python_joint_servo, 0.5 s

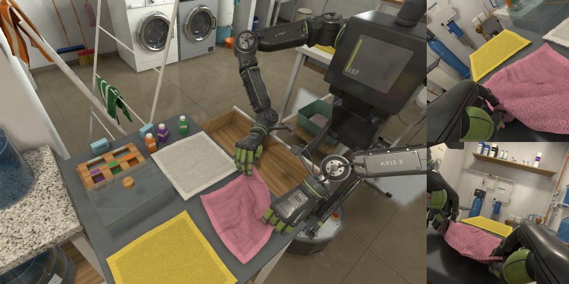R joints 78 35 -122 102 149 53 -34, 556 -58 886, 51 46 -73, 82 1 57, 0, tips 15 39 124, 22 50 126, 5 48 126, -12 46 122, -28 49 109. L joints 94 26 -123 83 48 -37 87, 619 105 884, 8 -10 -99, -99 8 -9, 0, tips 24 -54 117, 20 -68 125, 5 -38 120, -13 -50 121, -28 -51 109. Torso joints 448. Base. Camera 982 231 1495, -48 -53 -70, -78 62 6
right.servo_j([1.359, 0.608, -2.136, 1.780, 2.602, 0.929, -0.589])
right.gripper.move(0.000)
right.move_thumb(0.015, 0.039, 0.124)
right.move_index(0.022, 0.050, 0.126)
right.move_middle(0.005, 0.048, 0.126)
right.move_ring(-0.012, 0.046, 0.122)
right.move_little(-0.028, 0.049, 0.109)
left.servo_j([1.636, 0.449, -2.144, 1.451, 0.835, -0.650, 1.510])
left.gripper.move(0.000)
left.move_thumb(0.024, -0.054, 0.117)
left.move_index(0.020, -0.068, 0.125)
left.move_middle(0.005, -0.038, 0.120)
left.move_ring(-0.013, -0.050, 0.121)
left.move_little(-0.028, -0.051, 0.109)
torso.move(0.448)
base.move(0.000, 0.000, 0.000)

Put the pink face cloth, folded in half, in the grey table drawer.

right.servo_j([1.385, 0.611, -2.129, 1.792, 2.633, 0.918, -0.607])
right.move_thumb(0.020, 0.076, 0.104)
right.move_index(0.018, 0.028, 0.115)
right.move_middle(0.005, 0.037, 0.119)
left.servo_j([1.643, 0.488, -2.108, 1.499, 0.740, -0.668, 1.565])
left.move_thumb(0.020, -0.067, 0.109)
left.move_index(0.020, -0.053, 0.120)
left.move_middle(0.005, -0.037, 0.119)
